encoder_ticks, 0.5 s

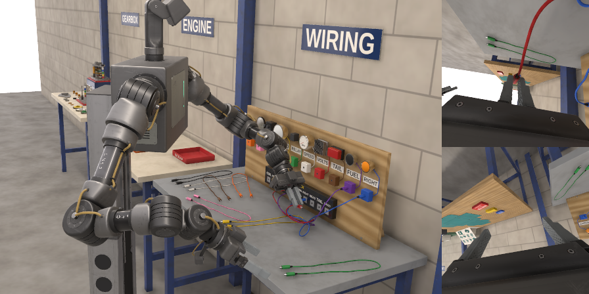R joints -18 37 33 115 -58 -20 52, 448 -474 232, 80 22 -57, -27 96 0, 110. L joints 44 36 -67 96 -33 -16 54, 561 80 182, 40 -68 -62, 87 49 3, 12. Torso joints 937. Base. Camera 479 -1631 865, -12 96 -27, 99 13 3
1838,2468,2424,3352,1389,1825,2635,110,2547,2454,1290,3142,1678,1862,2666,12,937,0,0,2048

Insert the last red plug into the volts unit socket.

1838,2468,2424,3352,1389,1825,2635,110,2507,2480,1341,3210,1748,1645,2791,0,937,0,0,2048
